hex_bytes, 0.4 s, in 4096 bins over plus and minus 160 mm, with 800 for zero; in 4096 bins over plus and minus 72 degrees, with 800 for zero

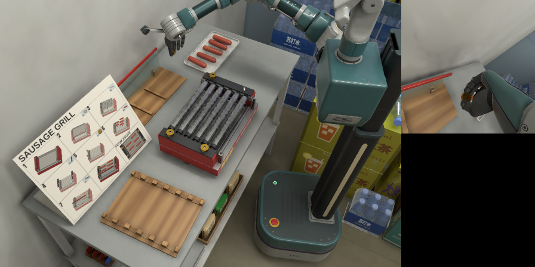R -110 1043 1231, -1 100 0, -4 0 100, 19, tips 16 31 124, 21 65 125, 3 65 125, -12 61 122, -28 62 109. Base. Camera 1196, 1 79 61, 100 -1 0

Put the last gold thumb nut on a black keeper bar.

3B350D79780980D7DEF5F8008287EE7FC7EC7F58057D57EF8007E28007FF7F4800800800800
